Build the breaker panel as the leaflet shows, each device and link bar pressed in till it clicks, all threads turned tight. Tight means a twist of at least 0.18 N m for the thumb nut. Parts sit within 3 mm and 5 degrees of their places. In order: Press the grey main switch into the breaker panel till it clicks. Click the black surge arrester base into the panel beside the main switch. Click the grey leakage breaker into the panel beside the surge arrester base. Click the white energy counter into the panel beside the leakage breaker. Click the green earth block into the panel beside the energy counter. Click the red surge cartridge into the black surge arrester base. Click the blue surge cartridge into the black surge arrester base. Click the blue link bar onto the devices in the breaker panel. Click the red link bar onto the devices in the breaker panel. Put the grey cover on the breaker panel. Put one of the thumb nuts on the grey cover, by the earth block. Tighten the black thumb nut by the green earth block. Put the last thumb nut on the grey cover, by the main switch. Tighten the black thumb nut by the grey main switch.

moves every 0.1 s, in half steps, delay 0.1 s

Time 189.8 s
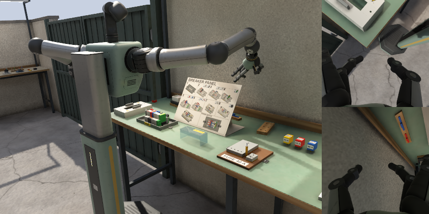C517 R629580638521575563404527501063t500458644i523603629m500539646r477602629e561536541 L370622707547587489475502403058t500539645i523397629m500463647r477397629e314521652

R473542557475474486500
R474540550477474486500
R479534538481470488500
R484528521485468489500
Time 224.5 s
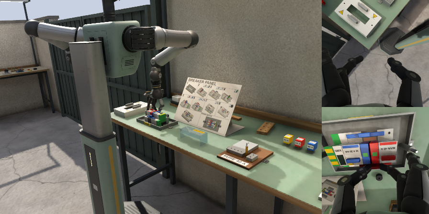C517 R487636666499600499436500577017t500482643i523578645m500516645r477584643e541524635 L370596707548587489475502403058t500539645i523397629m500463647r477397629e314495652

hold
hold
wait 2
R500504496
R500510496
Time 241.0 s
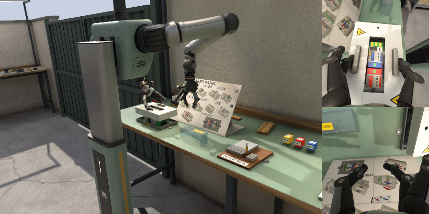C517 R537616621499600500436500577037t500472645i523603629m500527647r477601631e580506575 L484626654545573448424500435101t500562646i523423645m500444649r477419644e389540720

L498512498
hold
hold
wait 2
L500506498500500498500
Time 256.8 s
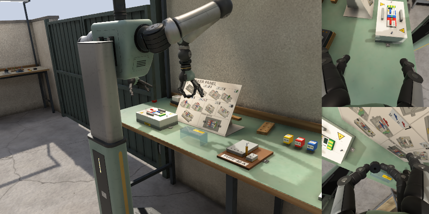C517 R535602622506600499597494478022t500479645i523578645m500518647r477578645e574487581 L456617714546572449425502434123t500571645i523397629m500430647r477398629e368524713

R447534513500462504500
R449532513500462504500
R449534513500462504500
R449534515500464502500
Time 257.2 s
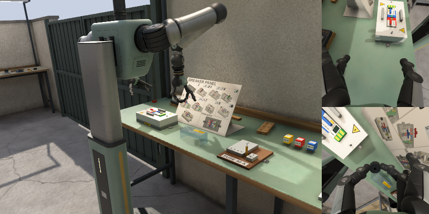C517 R523610626504600500599496510022t500479645i523578645m500518647r477578645e571493594 L456617714546572449425502434123t500571645i523397629m500430647r477398629e368524713

R449534515500464502500e471526559
R449534515500462504500
R449534515500462504500
R451532512500464502500
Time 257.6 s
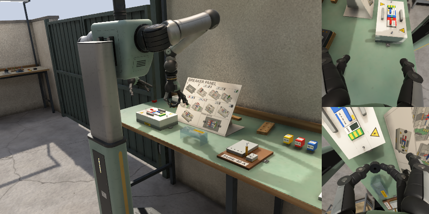C517 R511618630502600500593498538022t500479645i523578645m500518647r477578645e565499606 L456617714546572449425502434123t500571645i523397629m500430647r477398629e368524713

R455530512500468502500
R464524507500474502500
R478514504500484502500
R490506501
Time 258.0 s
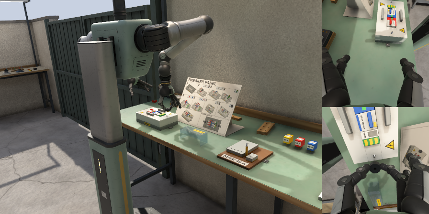C517 R503624633501600500583499556022t500479645i523578645m500518647r477578645e558506615 L456617714546572449425502434123t500571645i523397629m500430647r477398629e368524713

hold
hold
hold
hold
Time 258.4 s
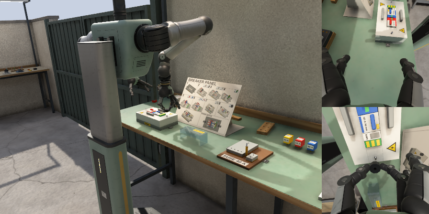C517 R502625633500600500582500558022t500479645i523578645m500518647r477578645e558507616 L456617714546572449425502434123t500571645i523397629m500430647r477398629e368524713

R498510502
R499524506
R498524504
R500518502
R500516498500500500500
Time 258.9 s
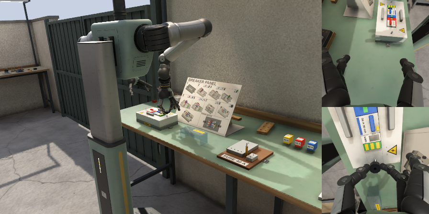C517 R502629634500600500582500558022t500479645i523578645m500518647r477578645e557510617 L456617714546572449425502434123t500571645i523397629m500430647r477398629e368524713

R500514496
hold
hold
R500500498
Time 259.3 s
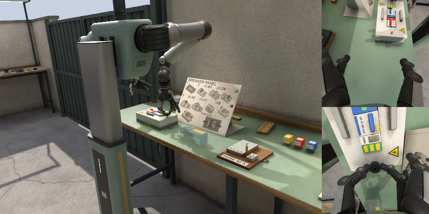C517 R502631634500600500582500558022t500479645i523578645m500518647r477578645e557512618 L456617714546572449425502434123t500571645i523397629m500430647r477398629e368524713

hold
hold
hold
R500502496t500511496m500482492
R500506496500506500500m500481492
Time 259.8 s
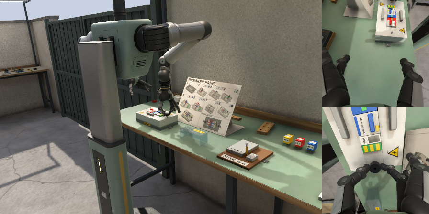C517 R502632635500600500582500558022t500479645i523578645m500518647r477578645e557512618 L456617714546572449425502434123t500571645i523397629m500430647r477398629e368524713

R500506496500542500500
R500502496500582500500
R501500494500600500500e511520489
R499500494500604500500
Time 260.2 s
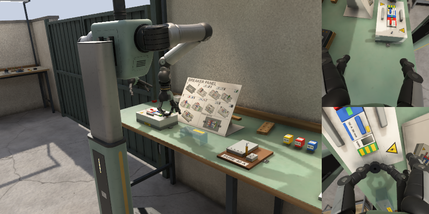C517 R502633635500600500592500539021t500479645i523578645m500518646r477578645e558515617 L456617714546572449425502434123t500571645i523397629m500430647r477398629e368524713

R499500494500604500500
R499500494500604500500
R497500494500606498500 L500498496
R497500494500604498500
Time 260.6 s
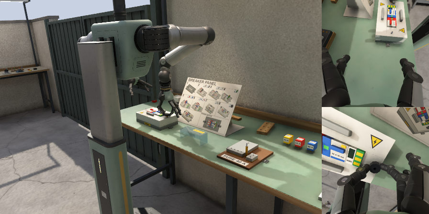C517 R502633634500600500589500455021t500479645i523578645m500517646r477578645e561520614 L456617714546572449425502434123t500571645i523397629m500430647r477398629e368524713

R497500494500604500500
R497500494500604500500e507520489
R497500494500604500500
R495500494500604500500
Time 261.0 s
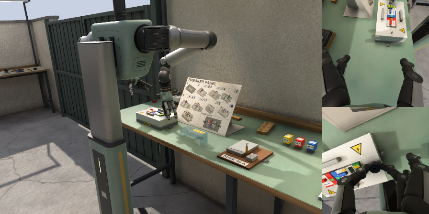C517 R502633634500600500531500405021t500478645i523578645m500517646r477578645e562526611 L456617714546572449425502434123t500571645i523397629m500430647r477398629e368524713

R495500494500604500500
R496500496500604498500
R496500496500604498500e498512500
R496500496500606500500e495494507
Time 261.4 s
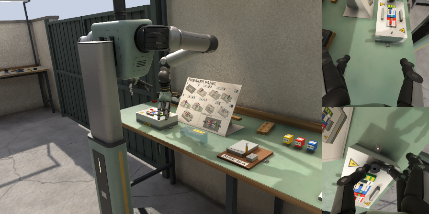C517 R502633634500600500456500410021t500478645i523578645m500517646r477578645e563531609 L456617714546572449425502434123t500571645i523397629m500430647r477398629e368524713

R496500498502604500500
R496500498500596500500e502510496
R498500496500560500500
hold
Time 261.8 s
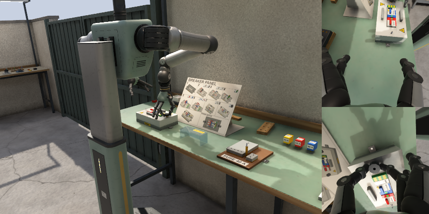C517 R501633634500600500409500458021t500478645i523578645m500516646r477578645e563532609 L456617714546572449425502434123t500571645i523397629m500430647r477398629e368524713

hold
hold
Rt500513496m500484494
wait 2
R500500498500496500500t500506498m500491497
R502498498500494500500t500499500m500499500
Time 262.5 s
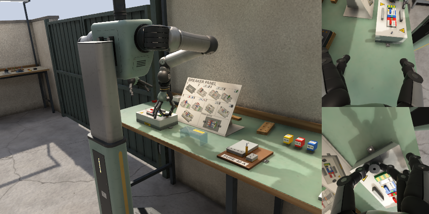C517 R501633634500600500403500475021t500478645i523578645m500516646r477578645e563532609 L456617714546572449425502434123t500571645i523397629m500430647r477398629e368524713

R502498498500492500500m500501500
R504498498500484500500t500499500
R504498498500450502500t500499500
R502500498500414502500i500502499m500501500r500502499
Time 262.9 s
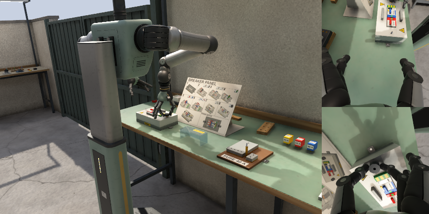C517 R501633634500600500405500469025t500476645i523578645m500519647r477578645e563531609 L455617714546572449425502434123t500571645i523397629m500430647r477398629e368524713

R502500498500396500500t500495500i500503499m500505499r500503499
R502498498500392500500t500495500i500513493m500508500r500513493e495470514
R500498498500392500500i500517491m500507500r500514492
R498498496500392500500t500499500i500516490m500504500r500514492
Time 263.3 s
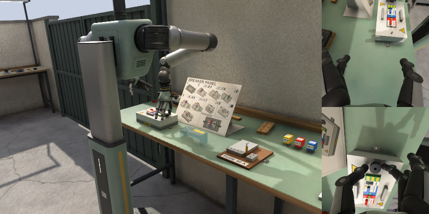C517 R502633634500600500449500414032t500473645i523582643m500523646r477582644e563527611 L456617714546572449425502434123t500571645i523397629m500430647r477398629e368524713

R500498496500392502500i500512491m500501500r500512491
R500498498500392502500r500510492e493474511
R500500498500394500500r500508494
R500500498500392500500i500505496
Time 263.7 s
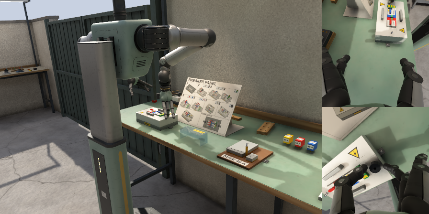C517 R502632634500600500517500401037t500472645i523596635m500527646r477596635e561522614 L456617714546572449425502434123t500571645i523397629m500430647r477398629e368524713

R500498498500394502500r500502498
R500498498500392502500e489472513
R500500496500392500500i500504496r500502498
R500498498500392500500t500502500i500503497m500499500r500503498
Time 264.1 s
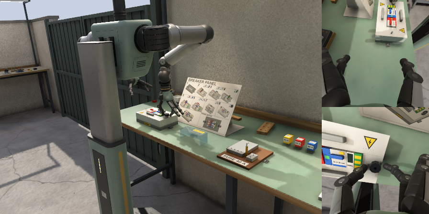C517 R502633634500600500583500444037t500472645i523599633m500527646r477601631e558516616 L456617714546572449425502434123t500571645i523397629m500430647r477398629e368524713

R500498496500394502500t500505500m500496500
R502498496500400502500t500505500e485472511
R500500498500440500500t500505500m500496500
R500498498t500505500m500496500
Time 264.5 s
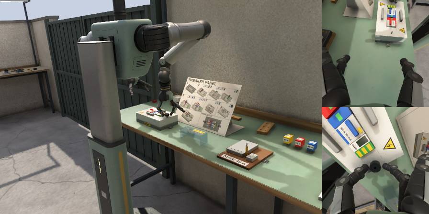C517 R502633634500600500596500529032t500475645i523599632m500524646r477602630e555511619 L456617714546572449425502434123t500571645i523397629m500430647r477398629e368524713

R500498498500502500500t500505500m500496500
R502498496500514500500t500505500m500496500
R500500496500550500500t500500499m500496500
R500500498502586500500t500503499m500497499
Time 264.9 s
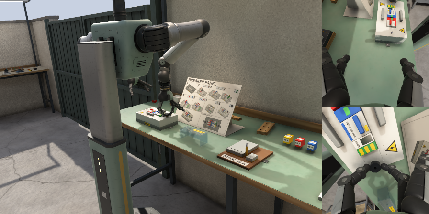C517 R502633634500600500594500533025t500478645i523599632m500520646r477602629e554510620 L456617714546572449425502434123t500571645i523397629m500430647r477398629e368524713

R502500498502604500500t500507498i500501499m500491497r500497503
R500500498500608500500t500512496i500498502m500485494r500494505
R500500498500608500500t500513496i500495504m500483494
R500498496500610498500t500513495i500494505r500494505e509522491
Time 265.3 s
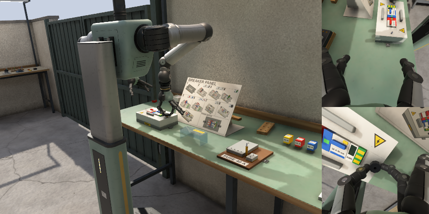C517 R502633634500600500597500474023t500479645i523599633m500519646r477602630e558516617 L456617714546572449425502434123t500571645i523397629m500430647r477398629e368524713

R502498496500610498500i500494505r500494505
R502500498500608500500i500495504r500493505
R502498496502608500500r500493505
R502498496502608498500
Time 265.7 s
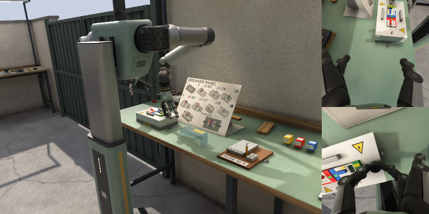C517 R502633634500600500538500407021t500480645i523592638m500519646r477593637e561521614 L455617714546572449425502434123t500571645i523397629m500430647r477398629e368524713

R502500496500608498500i500499501r500495503e503520494
R502498496500610500500
R502498496500610500500
R502500496500608500500r500497502
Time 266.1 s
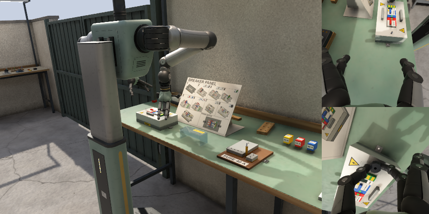C517 R502633634500600500459500409021t500480645i523589640m500519646r477587641e563527611 L456617714546572449425502434123t500571645i523397629m500430647r477398629e368524713

R502498496500608498500
R500498496500602498500e500516496
R499500494500564500500
Rt500512496m500483493r500500499
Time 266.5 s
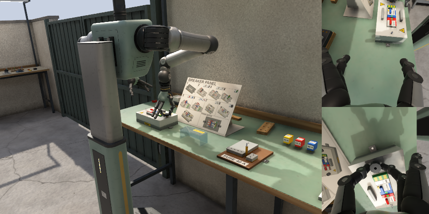C517 R502633634500600500410500457021t500480645i523588641m500519646r477585643e563532609 L456617714546572449425502434123t500571645i523397629m500430647r477398629e368524713

hold
hold
Rr500496502
Rr500494503
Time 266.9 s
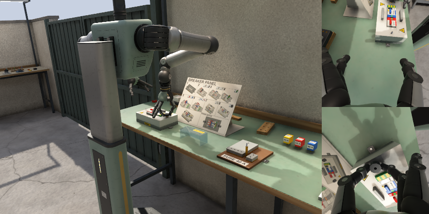C517 R502633634499600500403499475021t500480645i523588641m500519646r477584642e564532608 L456617714546572449425502434123t500571645i523397629m500430647r477398629e368524713

hold
hold
R502498496500496498500t500506498i500501500m500491497r500500499
R502498496500494498500t500499500m500499500r500503499
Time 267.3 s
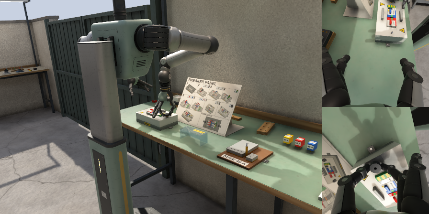C517 R502633634499600500403499475021t500480645i523588641m500519646r477579645e564532608 L456617714546572449425502434123t500571645i523397629m500430647r477398629e368524713

R502498496500492500500m500501500r500503499
R502496496500484500500t500499500
R502498496500450500500t500499500i500499501
R500498496500412500500i500498502m500500499
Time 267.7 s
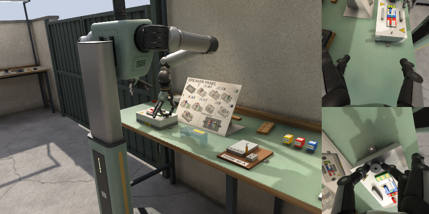C517 R502633634500600500405500469025t500478645i523588640m500521647r477581644e564532608 L456617714546572449425502434123t500571645i523397629m500430647r477398629e368524713

R498498498500394500500t500495500i500500501m500504500r500501499e495474514
R498498498500392502500t500494500i500508495m500506500r500511493
R498498498500392502500t500494500m500505500r500514492
R500498496500390500500i500512491r500513491
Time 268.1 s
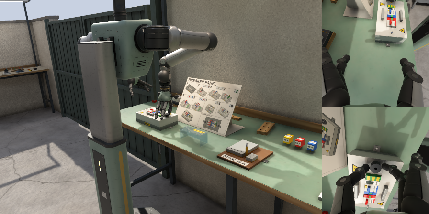C517 R502632634500600500449500414031t500475645i523589640m500524646r477583643e563527611 L456617714546572449425502434123t500571645i523397629m500430647r477398629e368524713

R500500496500392500500t500498500r500512491e489470517
R500500498500390500500i500507494r500505496
R500498498500392502500r500509492
R502498496500392502500i500504496r500507494
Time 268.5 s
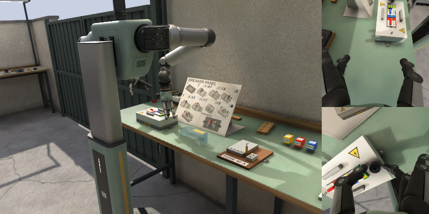C517 R502633634500600500529500404037t500472645i523599633m500527646r477596635e560521614 L456617714546572449425502434123t500571645i523397629m500430647r477398629e368524713

R502498496500390500500r500504496
R500498498500390500500r500503497
R500500498500392500500i500503498e483474518
R500498498500392502500t500502500i500504496m500499500r500501499
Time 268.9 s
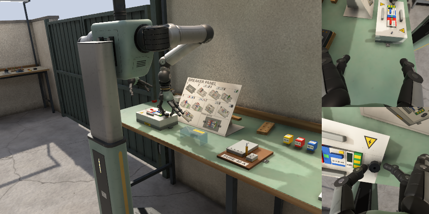C517 R502632634500600500590500456037t500472645i523599633m500527646r477601630e559517616 L456617714546572449425502434123t500571645i523397629m500430647r477398629e368524713

R500498498500392502500t500505500m500496500
R500500498500400500500
R500498496500440500500t500505500m500496500
Rt500505500m500496500
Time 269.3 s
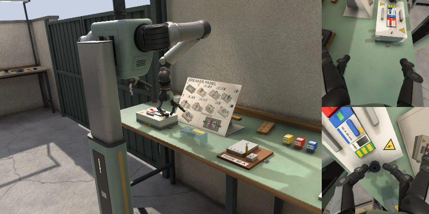C517 R502633634500600500595500533032t500475645i523602629m500524646r477603629e555511619 L456617714546572449425502434123t500571645i523397629m500430647r477398629e368523713

R500498498500502500500t500505500m500496500
R500500498500514500500t500501500m500496501
R502500498500550500500t500499500m500496501e507508493
R502500498502588500500t500503499m500498499
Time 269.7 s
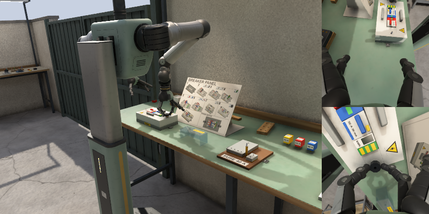C517 R502632634500600500593500537025t500478645i523603629m500520646r477603629e555511619 L456617714546572449425502434123t500571645i523397629m500430647r477398629e368523713

R500498498502606500500t500508498i500498502m500492497r500497503
R500498498500608500500t500513496i500495504m500487494r500494505
R500500498500608498500t500514495i500494505m500484493
R500500498500608498500t500514495i500494505m500484494r500494505e511524491
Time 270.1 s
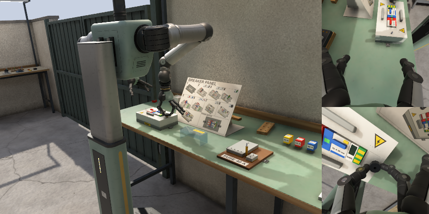C517 R502633634499600500594501466023t500478645i523601630m500519646r477601631e559516616 L456617714546572449425502434123t500571645i523397629m500430647r477398629e368524713

R502498498500608500500i500494505r500494505
R502498496500612500500i500493505r500493505
R502498496500610498500i500493504r500493505e505522492
R502498496500608498500i500493504
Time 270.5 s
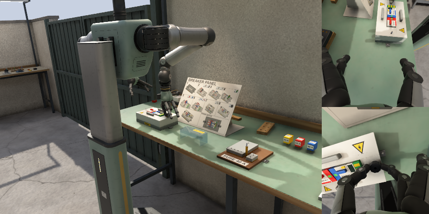C517 R502633634499600500539500408022t500479645i523594636m500519646r477593637e561522613 L455617714546572449425502434123t500571645i523397629m500430647r477398629e368524713

R502498496500608498500i500493504r500494503
R502498496502610498500i500494504m500483494
R502498496502610498500e503520492
R502498496500608500500t500512496i500494503r500494503
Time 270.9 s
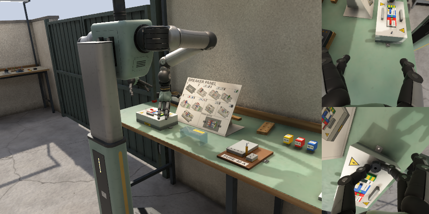C517 R502633634500600500469500405022t500480645i523587640m500519646r477587641e563527611 L456617714546572449425502434123t500571645i523397629m500430647r477398629e368524713

R502500496500610500500i500493503r500494503
R502498496500600500500
R502498496500562500500
hold
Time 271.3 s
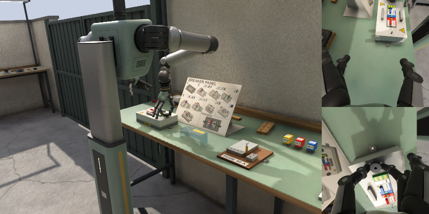C517 R502633634500600500407500464022t500480645i523579644m500519646r477580644e564532608 L456617714546572449425502434123t500571645i523397629m500430647r477398629e368524713

hold
R500498496500500498500
hold
hold
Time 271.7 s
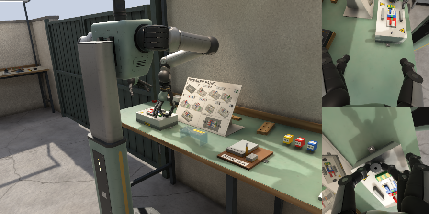C517 R502633634500600500403499474022t500480645i523578645m500520646r477579645e564533608 L456617714546572449425502434123t500571645i523397629m500430647r477398629e368524713

R500498496500496500500t500508497m500486495r500499500
R500498496500494500500t500503499m500495498
R500498496500492500500t500499500m500501500r500501500
R500498496502486500500r500501500
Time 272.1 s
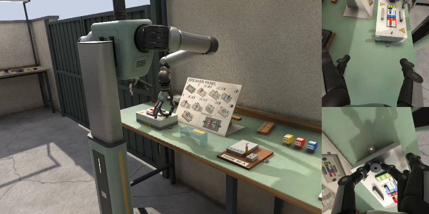C517 R502633634500600500404500473022t500480645i523578645m500520647r477578645e564532608 L456617714546572449425502434123t500571645i523397629m500430647r477398629e368524713

R500498496502454500500t500499500m500501500e499486506
R500498496500420500500t500499500
R500496498500402500500t500497500i500502499m500503500r500501499
R500498498500398502500t500493500i500509496m500506500r500509495e493476511
